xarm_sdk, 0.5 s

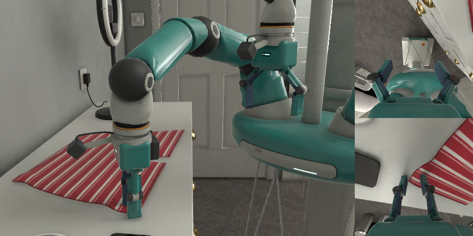R 645 -53 817, 0 -8 -100, -39 -92 7, 32. L 393 71 972, 0 0 -100, 0 -100 0, 96. Camera 951 409 1127, -65 -71 -26, -73 68 -1
right.set_servo_cartesian([645.0, -53.2, 817.0, 176.0, -1.9, -22.6])
right.set_gripper_position(282)
left.set_servo_cartesian([393.5, 71.3, 971.6, 179.9, 0.1, 0.0])
left.set_gripper_position(850)

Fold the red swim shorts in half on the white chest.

right.set_servo_cartesian([641.4, -62.4, 812.6, 175.6, -1.7, -22.6])
right.set_gripper_position(145)
left.set_servo_cartesian([393.8, 71.1, 971.5, 180.0, 0.0, 0.0])
